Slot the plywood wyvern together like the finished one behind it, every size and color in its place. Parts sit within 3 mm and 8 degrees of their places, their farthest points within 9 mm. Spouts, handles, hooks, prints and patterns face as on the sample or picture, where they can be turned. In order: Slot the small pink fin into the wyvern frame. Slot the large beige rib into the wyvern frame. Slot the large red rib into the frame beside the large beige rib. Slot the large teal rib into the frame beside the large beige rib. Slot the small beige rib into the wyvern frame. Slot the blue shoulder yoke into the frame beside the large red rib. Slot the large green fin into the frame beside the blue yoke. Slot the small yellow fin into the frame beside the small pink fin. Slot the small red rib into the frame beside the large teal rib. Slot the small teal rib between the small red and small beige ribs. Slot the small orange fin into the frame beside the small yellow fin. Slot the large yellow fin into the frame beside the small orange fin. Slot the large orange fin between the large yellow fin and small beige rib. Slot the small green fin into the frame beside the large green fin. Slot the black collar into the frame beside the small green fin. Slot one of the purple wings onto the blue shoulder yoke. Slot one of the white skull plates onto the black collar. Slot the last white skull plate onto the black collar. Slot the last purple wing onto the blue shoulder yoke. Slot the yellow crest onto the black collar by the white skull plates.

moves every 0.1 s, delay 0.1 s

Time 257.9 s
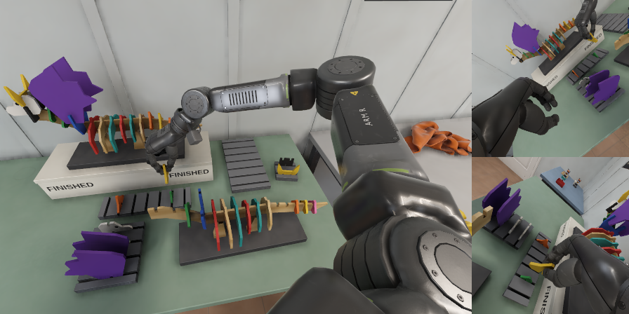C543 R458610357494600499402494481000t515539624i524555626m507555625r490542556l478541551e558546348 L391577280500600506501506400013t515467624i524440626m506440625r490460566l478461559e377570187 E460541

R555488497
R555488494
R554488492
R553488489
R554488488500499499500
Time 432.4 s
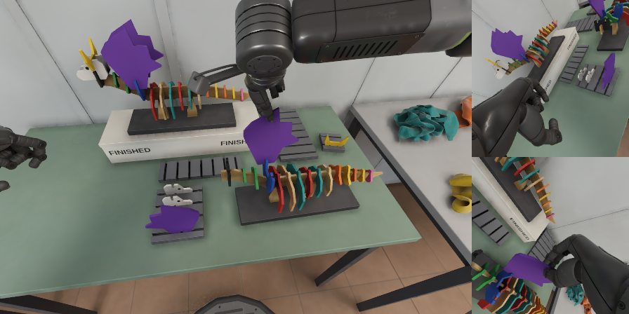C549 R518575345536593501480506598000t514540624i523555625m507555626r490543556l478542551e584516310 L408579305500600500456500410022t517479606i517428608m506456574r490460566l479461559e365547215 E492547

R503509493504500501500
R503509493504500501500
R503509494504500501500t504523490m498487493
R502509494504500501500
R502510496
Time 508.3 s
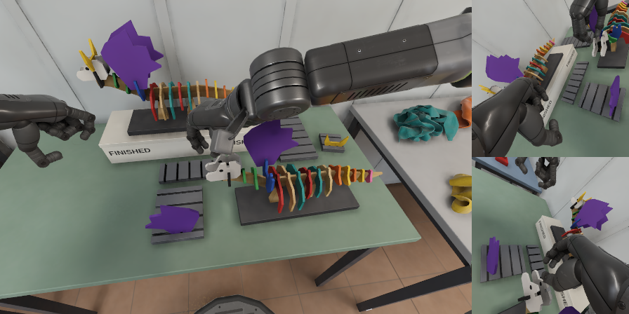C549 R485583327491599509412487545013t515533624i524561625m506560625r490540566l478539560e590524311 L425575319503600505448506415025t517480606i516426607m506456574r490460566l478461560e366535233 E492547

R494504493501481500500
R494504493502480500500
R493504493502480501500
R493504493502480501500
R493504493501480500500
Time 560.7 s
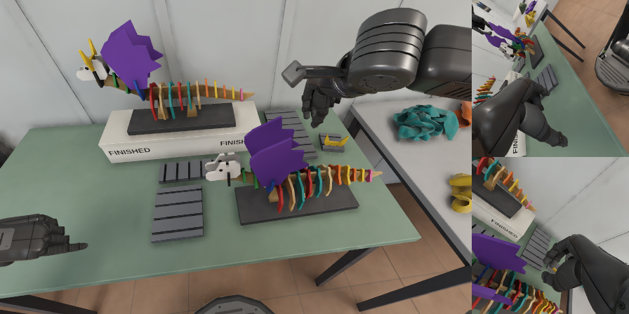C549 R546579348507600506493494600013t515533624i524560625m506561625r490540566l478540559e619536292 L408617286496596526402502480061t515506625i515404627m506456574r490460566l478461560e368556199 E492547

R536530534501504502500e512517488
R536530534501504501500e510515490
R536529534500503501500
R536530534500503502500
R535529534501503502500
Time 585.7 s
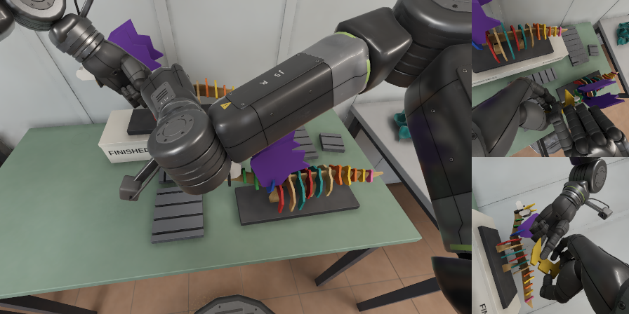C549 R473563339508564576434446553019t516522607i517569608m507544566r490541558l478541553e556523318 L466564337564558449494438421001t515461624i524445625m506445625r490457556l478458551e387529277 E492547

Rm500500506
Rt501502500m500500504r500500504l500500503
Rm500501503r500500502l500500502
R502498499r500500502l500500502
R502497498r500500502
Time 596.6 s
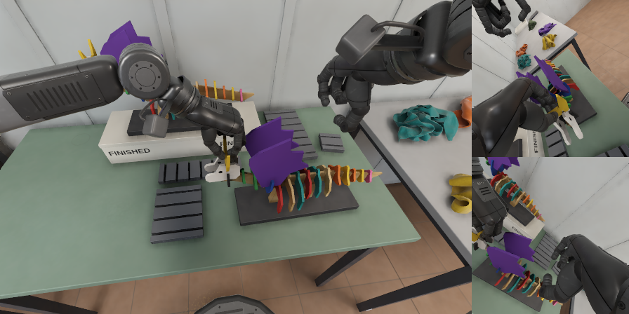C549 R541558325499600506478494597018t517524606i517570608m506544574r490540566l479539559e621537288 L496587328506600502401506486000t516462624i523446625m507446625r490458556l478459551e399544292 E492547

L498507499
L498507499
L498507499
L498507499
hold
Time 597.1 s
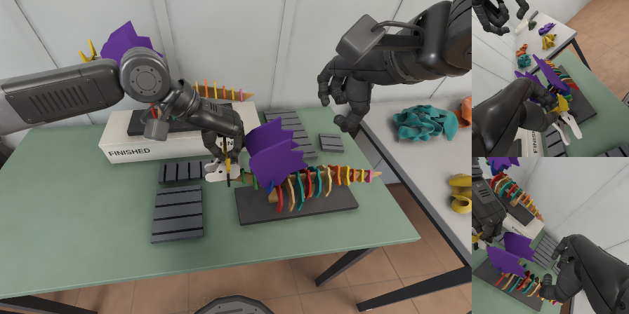C549 R541558325499600506478494597018t517524606i517570608m506544574r490540566l479539559e621537288 L496589328507600502401507486000t516461624i523446625m507446625r490457556l478458551e398545293 E492547

hold
L498503500t501488496i499506498m499506498
L498500500t500499500i500501500m500501500
L499499499t500501500i500499500m500499500
L499499499t500501500i500499500m500499500
Lt500502499i500498499m500498499
L499497499t500502499i500497499m500497499
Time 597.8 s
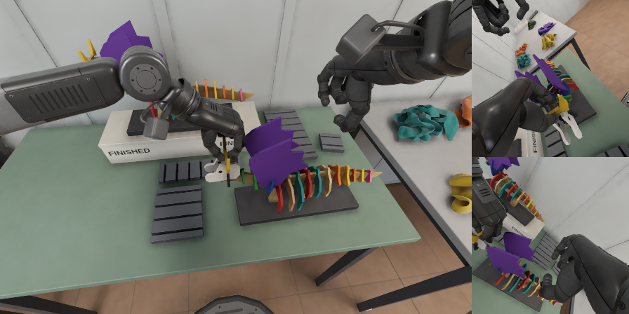C549 R541558325499600506478494597018t517524606i517570608m506544574r490540566l479539559e621537288 L495588328506600501401506486005t516464624i524444626m507445625r490457556l478458551e399545292 E492547

L499493499t500503499i499496499m500496499
L499490499500499500500t500502500i500497500m500498500
L501489499t500501501i500498501m500497501r500502504l500501504
L504489499500498500500m499498501r500501503l500501503
L507492500t500500501r500502507l501502506
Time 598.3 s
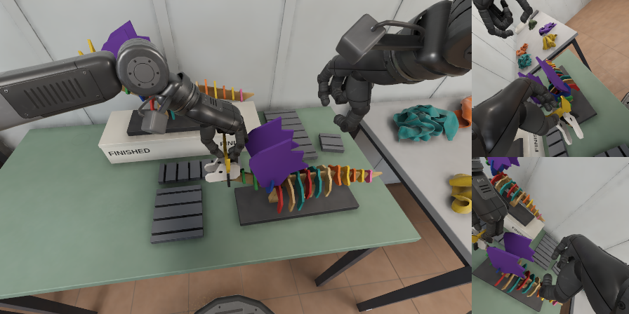C549 R541558325499600506478494597018t517524606i517570608m506544574r490540566l479539559e621537288 L496585328506600501401506485012t515467624i524440625m507440625r490458558l478459552e399543293 E492547

L509497500r500501504l500501503
L506501500500499500500
L501503499r500500502l500500502
L497505499r500500502
L496506498r500500502
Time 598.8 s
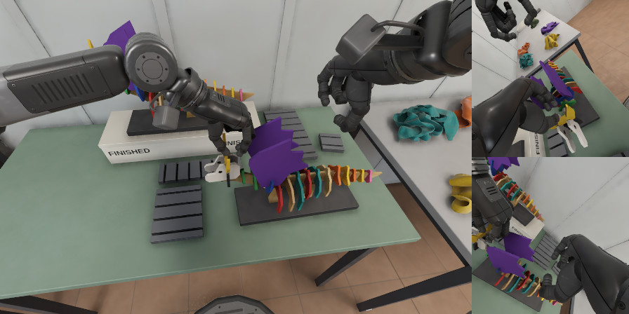C549 R541558325499600506478494597018t517524606i517570608m506544574r490540566l479539559e621537288 L499585328506600501402506483012t515467624i524440626m506439625r490459563l478461557e401543294 E492547

L497505499r500500502l501500502
L498507499t499502500
L499507499
Lt499504501r500501501
Lt500505502
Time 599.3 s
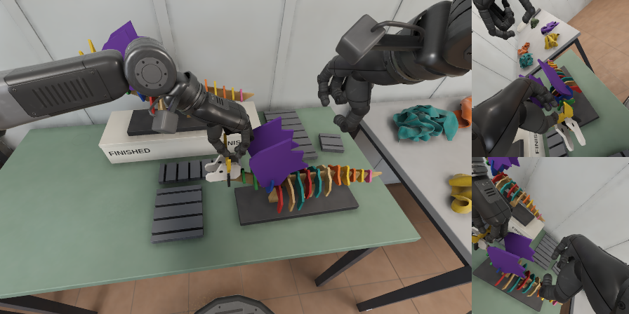C549 R541558325499600506478494597018t517524606i517570608m506544574r490540566l479539559e621537288 L498585328506600502402506483010t515464623i524440626m506439625r490460566l479461559e401543294 E492547

hold
Lt500506502
hold
L498505500t500507502
L499504500
L500504500t500507502
L500505500t500507501
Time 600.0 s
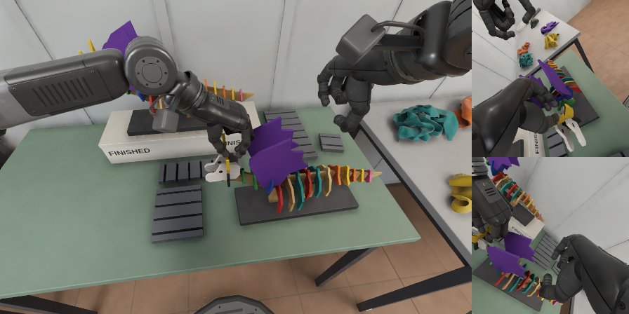C549 R541558325499600506478494597018t517524606i517570608m506544574r490540566l479539559e621537288 L499585328506600501402506483012t515467625i524440626m506439625r490460566l479461559e401543294 E492547

L499507500
L499508499
Lt499505501
L498505499t499504501
Lt499503501
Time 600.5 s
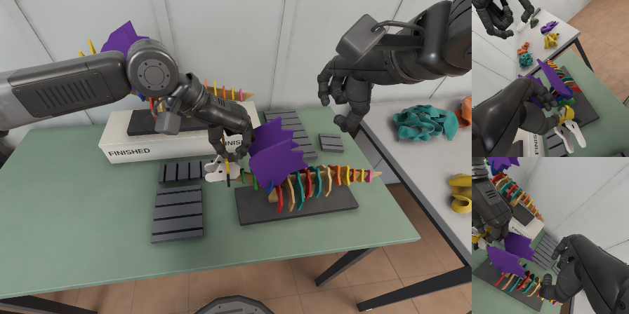C549 R541558325499600506478494597018t517524606i517570608m506544574r490540566l479539559e621537288 L499586328506600501402506483014t515468625i524440626m506439625r490460566l479461559e401544294 E492547

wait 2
L499506500t500503501
R499499500 L500509501
L500510501t500502501
L499510501
L499508500e500500500
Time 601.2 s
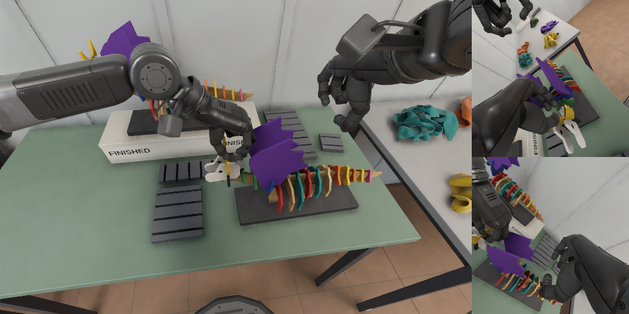C549 R541558325499600506478494597018t517524606i517570608m506544574r490540566l479539559e621537288 L499588329506600501402506483014t515468625i524440626m506439625r490460566l479461559e402545295 E492547

L499508500t499502500
hold
hold
L500506500
L500504501t498502501
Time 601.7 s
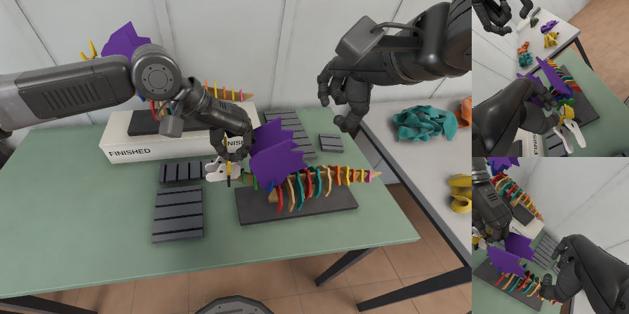C549 R541559325499600506478494597018t517524606i517570608m506544574r490540566l479539559e621537288 L499588329505600501402506483013t516468624i524440626m506439625r490460566l479461559e402544295 E492547

L500503501
L500502500
Lt498501500
L499500500t498500500
L499493500
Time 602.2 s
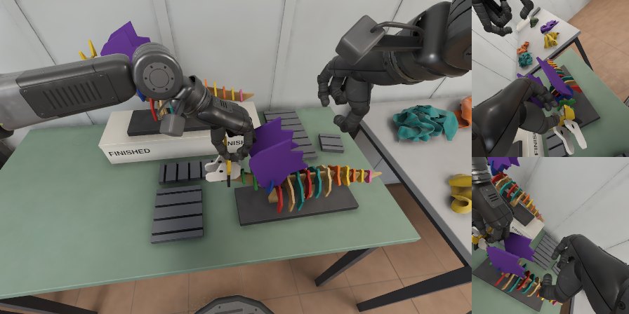C549 R541559325499600506478494597018t517524606i517570608m506544574r490540566l479539559e621537288 L500588329505600501402505483014t515469625i524440626m506439625r490460566l479461559e402544295 E492547

L499482499t498499500
L498466498t501499500
L495455496t501501500i500498500m500498500
L487452490i500497500m500497500e492477490
L478455484i500498500m500499500e484479484
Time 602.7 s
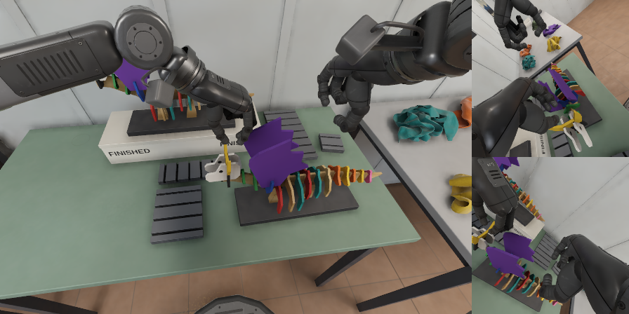C549 R541559325499600506478494597018t517524606i517570608m506544574r490540566l479539559e621537288 L497571328506600501402506483016t514469625i523439626m506438625r490460566l479461559e401536292 E492547

L471462479t501504500i500495500m500496500e478485480
L470471478t501501500i500499500m500499500e477492480
L478486484t500505500i500494500m500494500e482498485
L487499491e489501491
L495504496
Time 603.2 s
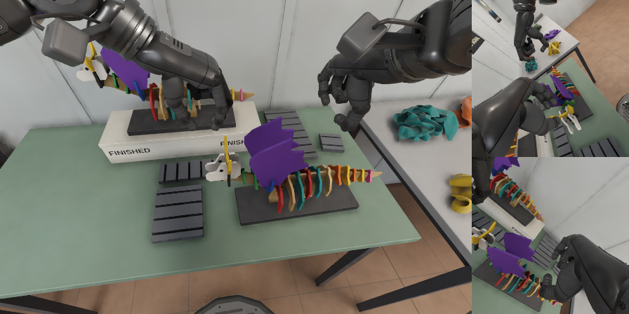C549 R541558325499600506478494597018t517524606i517570608m506544574r490540566l479539559e622537288 L486559319506600502402506483026t515473625i524433626m506433625r490460566l479461559e392532284 E492547

Lt500502499
hold
hold
L499499499
hold
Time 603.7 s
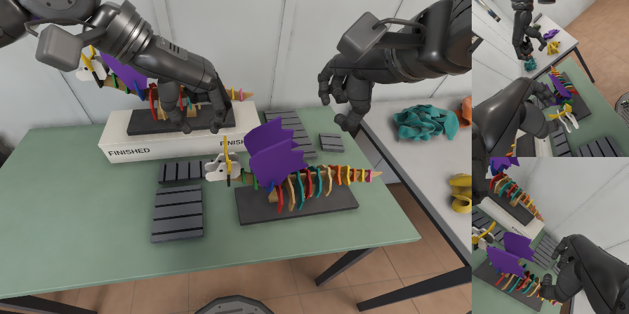C549 R541558325499600506478494597018t517524606i517570608m506544574r490540566l479539559e621537288 L486560319506600501402506483029t515475624i524431626m506431625r490460566l479461559e391532284 E492547

hold
hold
hold
hold
hold
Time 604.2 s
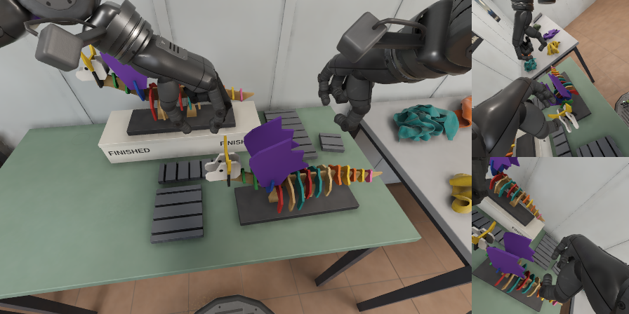C549 R541558325499600506478494597018t517524606i517570608m506544574r490540566l479539559e621537288 L486560319506600501402506483029t515475624i524431626m506431625r490460566l479461559e391532284 E492547

done
